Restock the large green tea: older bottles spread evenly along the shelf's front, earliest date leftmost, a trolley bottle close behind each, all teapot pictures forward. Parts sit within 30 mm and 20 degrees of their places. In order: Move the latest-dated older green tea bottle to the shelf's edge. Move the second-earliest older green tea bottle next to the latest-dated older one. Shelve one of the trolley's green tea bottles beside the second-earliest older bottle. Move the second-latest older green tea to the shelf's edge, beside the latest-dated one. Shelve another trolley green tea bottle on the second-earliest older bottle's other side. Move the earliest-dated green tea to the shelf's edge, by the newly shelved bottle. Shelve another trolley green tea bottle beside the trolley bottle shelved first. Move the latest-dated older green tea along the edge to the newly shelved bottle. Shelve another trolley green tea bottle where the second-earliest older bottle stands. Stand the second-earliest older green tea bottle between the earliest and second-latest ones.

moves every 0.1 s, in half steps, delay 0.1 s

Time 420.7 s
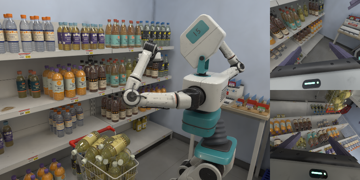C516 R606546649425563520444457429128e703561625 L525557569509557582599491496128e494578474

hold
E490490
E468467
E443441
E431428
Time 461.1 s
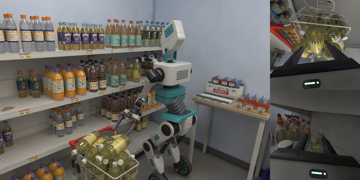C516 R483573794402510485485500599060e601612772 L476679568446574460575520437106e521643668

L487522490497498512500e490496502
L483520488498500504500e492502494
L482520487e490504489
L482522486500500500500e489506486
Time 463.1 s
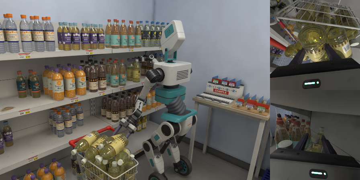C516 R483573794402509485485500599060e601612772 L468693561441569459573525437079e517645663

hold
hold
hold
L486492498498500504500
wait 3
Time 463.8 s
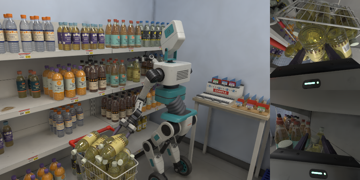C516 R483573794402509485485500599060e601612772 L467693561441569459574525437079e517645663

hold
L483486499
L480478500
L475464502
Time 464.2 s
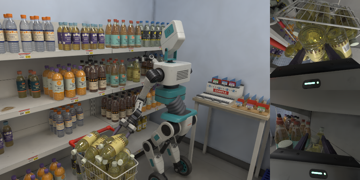C516 R483573794402510485485500599060e601612772 L467693561441570459574525437079e517645663

L470450504e473486507
L467436505
L474436510494504508500
L471424511491506516500
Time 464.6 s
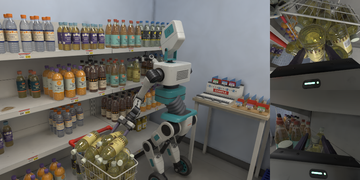C516 R483573793402510485485500599060e601612772 L465687561443571458575523438079e511643664

L479420512486508516500
L482406510481512522500e522498514
L485404509479514523500
L489408506478514525500
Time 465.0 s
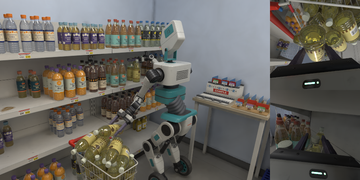C516 R483573794402510485485500599060e601612772 L459671564432559457567526431079e514642667

L492414503477516527500
L497412501475516526500e542520488
L498414504475516526500e535518485
L497428503481512522500
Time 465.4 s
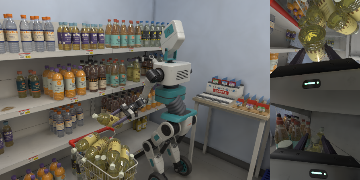C516 R483573793402510485485500599060e601612772 L457652565418538458553524419079e523645666

L497446501486508516500
L499466502491506511500
hold
hold
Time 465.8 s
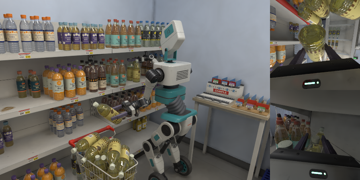C516 R483573793402510485485500599060e601612772 L457641565411523461544521413079e528648663

hold
hold
hold
hold
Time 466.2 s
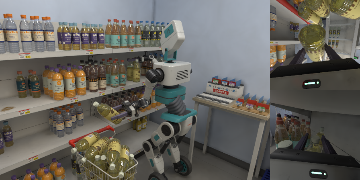C516 R483573793402510485485500599060e601612772 L457641565411523461544521413079e528648663

hold
hold
hold
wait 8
R514500502500502500500 L484490502500502500500
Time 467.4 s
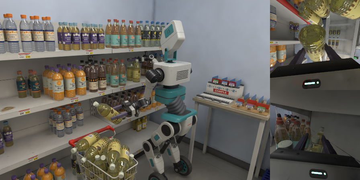C516 R483573793402510485485500599060e601612772 L457641565411523461544521413079e528648663

R531500505 L463484503499506497500
R554500511500506500500 L436474506499514493500e445510456
R573498513500508500500 L415466508500518489500e428510437
R581498515500508500500 L404462509499520488500e420504429
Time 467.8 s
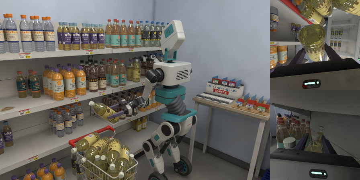C516 R490573795401510488488500599060e607614773 L448639566410528466540519410079e521649657

R584500514499506502500 L401462510499522488500e423496428
R584500509500504500500 L402460513499520488500e426488430
R581498499500504500500 L410454514494516489500e433482439
R573500478 L425440521487512490500e445478458
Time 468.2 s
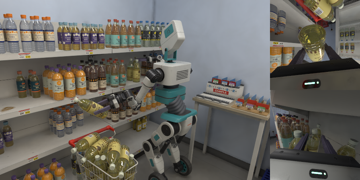C516 R508573797401510494494499600060e622618774 L426632568410539480528516405079e503649641

R567500458 L438424527479506493500
R566500446498500499500 L448412532472500494500
R560498439497500501515 L458406536469496495500
R546488433495496502500 L470406541470494499500
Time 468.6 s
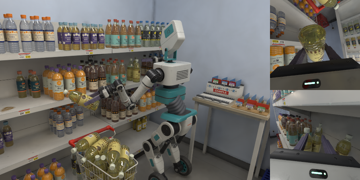C516 R523573789401510496496500600060e638621771 L411618573413545478524499403079e492644633

R527476425489490504500 L486408546470492504500
R500462417483486508500 L508410554471488511500
R481448410477482512500 L530414560473484516500
R474440407475480513500 L539418564475482517500
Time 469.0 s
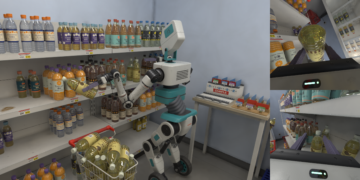C516 R529568772401506490490507599075e642622769 L408599583416538460533477408079e488641633

R471438408475482511500 L542418563475482517500
R469440407478482510500 L544416564474482519500
R472442406482480510500 L546418564474482519500
R472444406490480508500 L549424566476482520500
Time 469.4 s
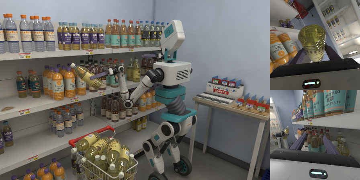C516 R522554751403495476475524594075e629620772 L418582596421518442550465421079e491642638

R472446406496482505500 L556432567478482521500
R472446406501482503500 L564446566483486523500
R474448407501480503500e411458502 L573458566486490527500e522514505
R474450407502480501500 L580466567488490527500e524518500
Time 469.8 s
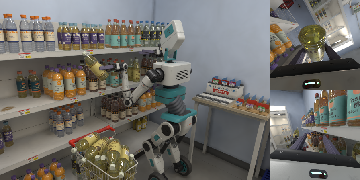C516 R515542730408490463461527588075e612613775 L431567611429496430566463435079e493642643

R472450406504482502500 L582470567488490527500e523514504
R473452409508484501500 L582470567488490527500e518510508
R474456407512486497500 L582472567488490527500e514506513
R475460405520488496500 L583470568488488527500e510500518
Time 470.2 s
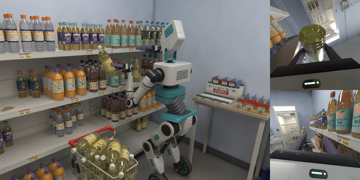C516 R508531709414491449449524583075e593601773 L449561626437475426578473443079e498645644

R475464403524488495500 L584470566489488526500e504496520
R475466403525490494500 L583470568489490526500e503492523
R475466405526490492500 L583470568488490527500e502490525
R476466408527490493500 L582470567488488527500e498488528
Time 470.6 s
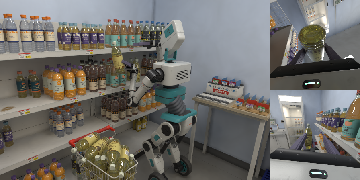C516 R502523687419504441442513581075e578580767 L468556642450458424586486451079e500645648

R478470418524492495500 L577472563489490524500e498488530
R483478440517494497500 L557478548492492518500e498488523
R491486465510496498500 L536484532492494512500e498492514
R496492485 L515490516e499496506
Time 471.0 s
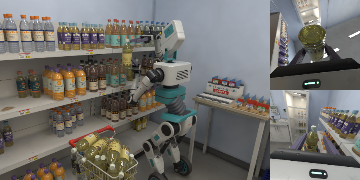C516 R497517669424519438437501578075e570561755 L485551655465445424591500458079e500642654

L502494505e499498502
Le499498502
hold
hold
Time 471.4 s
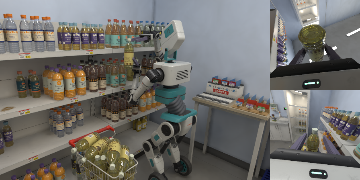C516 R496516667424521438437500578075e569559753 L487550657467443425591501459079e500642655

hold
R504498500
hold
hold
hold
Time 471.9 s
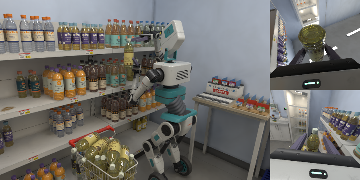C516 R497516667424520438437500578075e569559754 L487550657467443425591501459079e500642655

R493498492
R481498483
R467498470
R458496466499500502500
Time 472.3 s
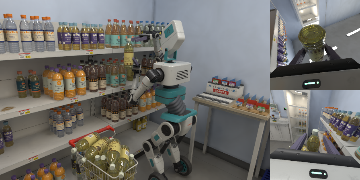C516 R494516665424520438437500577075e568558752 L487550657467443425591501459079e500642655

R455496462
R458496461497500501500e484482467
R467496470e496478480
R481496483e500484489
